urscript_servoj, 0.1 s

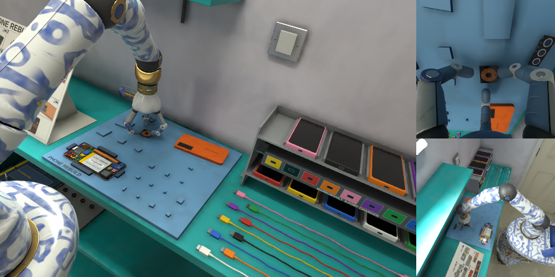R joints 3 47 17 86 -16 50 44, 584 78 832, -1 0 -100, 91 -41 0, 46, tips 0 -31 133, 27 16 133, -27 16 133. Torso joints 503. Base. Camera -34 -390 1375, 76 30 -57, 47 -87 17
servoj([0.0443, 0.8161, 0.2901, 1.5088, -0.2800, 0.8643, 0.7626])
rq_move(172)
set_thumb([0.000, -0.031, 0.133])
set_index([0.027, 0.016, 0.133])
set_middle([-0.027, 0.016, 0.133])
set_torso([0.503])
set_base([0.000, 0.000, 0.0000])

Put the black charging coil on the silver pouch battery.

servoj([0.0446, 0.8322, 0.2915, 1.4856, -0.2878, 0.8652, 0.7401])
set_index([0.026, 0.015, 0.133])
set_middle([-0.026, 0.016, 0.133])
